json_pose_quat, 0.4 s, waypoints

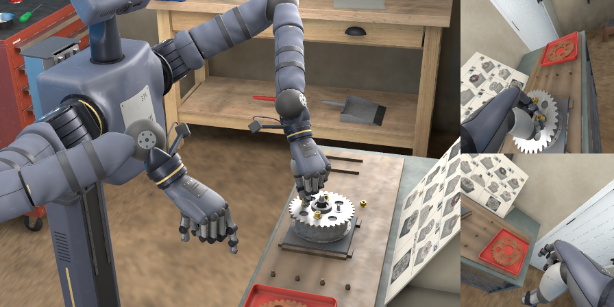R 460 -323 1102, 0 0 -100, 100 0 0, 56, tips 15 -1 125, 15 95 126, 6 44 74, -10 40 65, -22 39 59. L 507 76 970, 0 0 -100, -73 68 0, 1, tips 16 -36 124, 16 -58 126, 7 -45 63, -10 -43 56, -22 -42 51. Base. Camera 939 -1207 1826, -38 79 -48, 91 42 -4
{"right": {"position": [0.460, -0.323, 1.102], "rotation": [0.001, 0.708, 0.707, 0.001], "gripper": 0.056, "thumb": [0.015, -0.001, 0.125], "index": [0.015, 0.095, 0.126], "middle": [0.006, 0.044, 0.074], "ring": [-0.010, 0.040, 0.065], "little": [-0.022, 0.039, 0.059]}, "left": {"position": [0.507, 0.076, 0.970], "rotation": [0.002, -0.399, 0.917, 0.001], "gripper": 0.001, "thumb": [0.016, -0.036, 0.124], "index": [0.016, -0.058, 0.126], "middle": [0.007, -0.045, 0.063], "ring": [-0.010, -0.043, 0.056], "little": [-0.022, -0.042, 0.051]}, "base": [0.000, 0.000, 0.000]}

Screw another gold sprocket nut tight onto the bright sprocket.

{"right": {"index": [0.015, 0.096, 0.126], "middle": [0.006, 0.044, 0.073], "ring": [-0.010, 0.040, 0.066], "little": [-0.021, 0.038, 0.059]}, "left": {"rotation": [-0.001, -0.226, 0.974, 0.001], "gripper": 0.000, "thumb": [0.016, -0.050, 0.119], "index": [0.019, -0.043, 0.121], "ring": [-0.010, -0.042, 0.056], "little": [-0.021, -0.041, 0.051]}}
